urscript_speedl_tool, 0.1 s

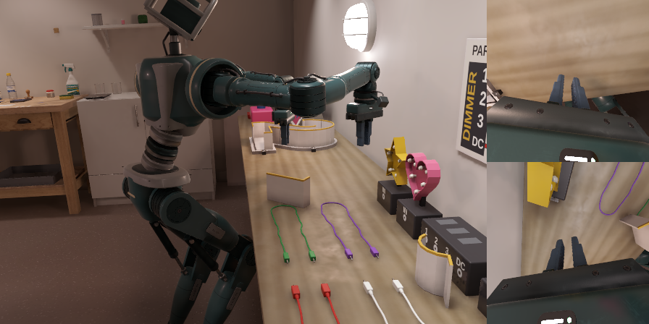R 355 319 1239, 0 100 0, -85 0 -53, 16. L 138 370 1498, 0 100 0, -37 0 -93, 16. Base. Camera 494, -1 28 96, 100 5 0

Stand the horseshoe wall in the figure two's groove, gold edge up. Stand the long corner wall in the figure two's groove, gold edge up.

speedl(in_tool([0.000, 0.000, 0.000, 0.00, 0.00, 0.00]), a=5) # right
rq_move(218) # right
speedl(in_tool([0.000, 0.000, 0.000, 0.00, 0.00, 0.00]), a=5) # left
rq_move(218) # left
set_base([-0.131, -0.171, -0.33])
